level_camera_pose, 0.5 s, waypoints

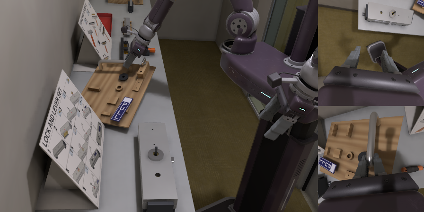R -87 712 1374, -46 89 -1, -5 -1 100, 20. L 323 498 685, -33 93 13, 3 -13 99, 60. Base. Camera 879, 5 56 83, 100 -8 0
R478678594454589499495499600020 L581625421467593513503487599060 B500500500

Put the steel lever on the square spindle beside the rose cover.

R497674563465594498495500600000
